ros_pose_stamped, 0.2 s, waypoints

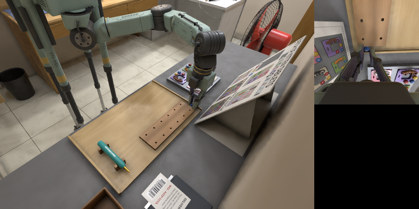R 763 153 36, 0 0 -100, -100 -3 0, 14. Base. Camera 996 -302 520, -48 50 -72, 70 72 3
pose: {position: {x: 0.7627, y: 0.1526, z: 0.0362}, orientation: {x: -0.717, y: 0.697, z: -0.002, w: 0.001}}
gripper: {position: 0.0142}
base: {forward: 0.0000, left: 0.0000, turn_left: 0.000}

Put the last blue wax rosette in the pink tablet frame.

pose: {position: {x: 0.7627, y: 0.1526, z: 0.0433}, orientation: {x: -0.717, y: 0.697, z: -0.002, w: 0.001}}
gripper: {position: 0.0096}
